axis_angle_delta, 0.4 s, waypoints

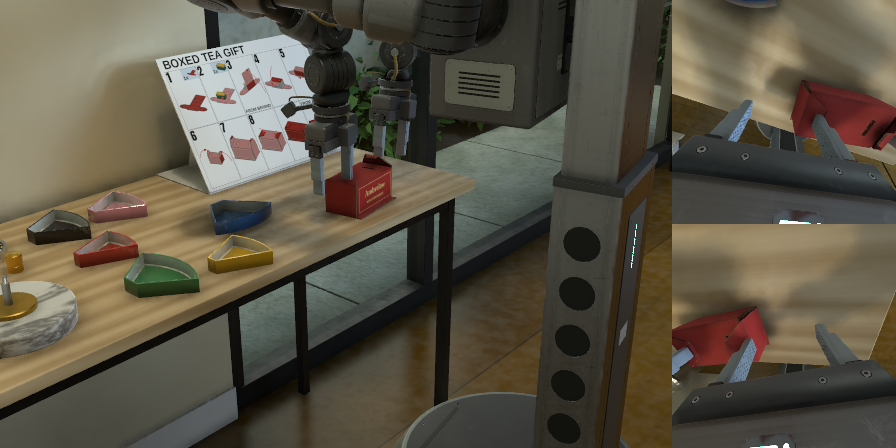R 355 -93 77, 0 14 -99, -1 -99 -14, 84. L 357 121 80, 0 -1 -100, -1 -100 1, 84. Base. Camera -482 1398 624, 51 -77 -38, -84 -54 -2

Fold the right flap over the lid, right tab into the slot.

right position: 0.1 2.2 0.7; rotation: -1.00 0.04 -0.01 1.8; gripper: 8.4
left position: 0.0 0.0 -0.3; rotation: 1.00 0.09 0.00 0.6; gripper: 8.4
base: 0.0 0.0 0.0
